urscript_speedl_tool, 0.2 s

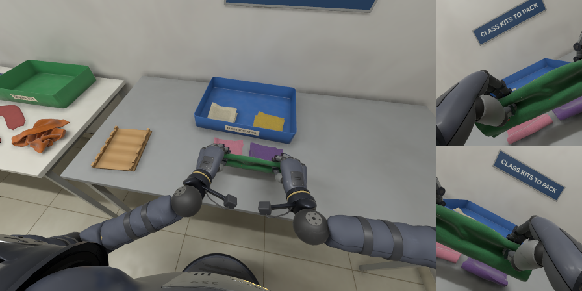R 185 501 304, -12 76 64, 16 -62 77, 0, tips 15 45 122, 21 59 125, 4 56 124, -13 52 120, -27 55 109. L 25 500 336, 36 76 54, -16 62 -77, 0, tips 16 -43 122, 21 -60 125, 4 -55 124, -13 -57 120, -28 -56 109. Base. Head 10 52. Camera 641, 0 79 61, 100 0 0

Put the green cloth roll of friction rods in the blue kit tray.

speedl(in_tool([0.010, 0.085, 0.018, 0.19, -0.03, 0.08]), a=5) # right
rq_move(255) # right
set_thumb([0.000, 0.000, 0.000]) # right
set_index([0.000, 0.000, 0.000]) # right
set_middle([0.000, 0.000, 0.000]) # right
set_ring([0.000, 0.000, 0.000]) # right
set_little([0.000, 0.000, 0.000]) # right
speedl(in_tool([-0.018, -0.091, 0.015, -0.20, 0.03, -0.03]), a=5) # left
rq_move(255) # left
set_thumb([0.000, 0.000, 0.000]) # left
set_index([0.000, 0.000, 0.000]) # left
set_middle([0.000, 0.000, 0.000]) # left
set_ring([0.000, 0.000, 0.000]) # left
set_little([0.000, 0.000, 0.000]) # left
set_base([0.000, 0.000, 0.00])
set_head([0.00, 0.00])
